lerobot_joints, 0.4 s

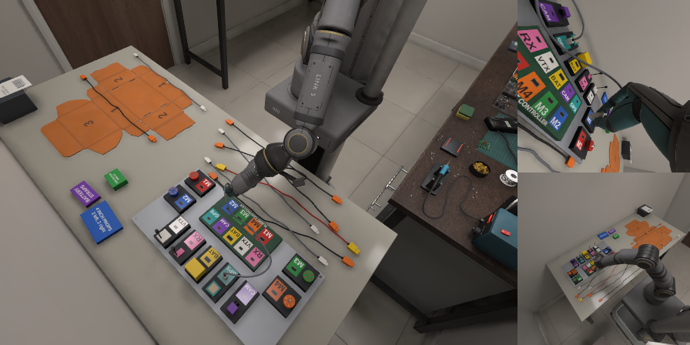R joints -36 29 -9 111 -76 42 87, 514 94 119, 7 -49 -87, 99 -8 12, 0, tips 10 31 104, 13 47 106, 6 37 55. Torso joints 577. Base. Camera 747 357 696, -45 -36 -82, -67 74 5
{"j1.pos": -36.3, "j2.pos": 29.1, "j3.pos": -8.7, "j4.pos": 111.0, "j5.pos": -76.0, "j6.pos": 42.0, "j7.pos": 86.8, "grip.pos": 0, "thumb_x.pos": 10.1, "thumb_y.pos": 30.9, "thumb_z.pos": 104.5, "index_x.pos": 13.3, "index_y.pos": 47.0, "index_z.pos": 106.2, "middle_x.pos": 5.7, "middle_y.pos": 36.9, "middle_z.pos": 55.5, "t1.pos": 577.0, "forward.pos": 0.0, "left.pos": 0.0, "turn_left.pos": 0.0}

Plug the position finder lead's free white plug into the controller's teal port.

{"j1.pos": -30.1, "j2.pos": 9.5, "j3.pos": -4.3, "j4.pos": 129.0, "j5.pos": -67.7, "j6.pos": 14.6, "j7.pos": 77.0, "grip.pos": 0, "thumb_x.pos": 13.6, "thumb_y.pos": 43.4, "thumb_z.pos": 100.5, "index_x.pos": 15.9, "index_y.pos": 34.6, "index_z.pos": 101.3, "middle_x.pos": 5.7, "middle_y.pos": 38.0, "middle_z.pos": 53.5, "t1.pos": 576.9, "forward.pos": 0.0, "left.pos": 0.0, "turn_left.pos": 0.0}
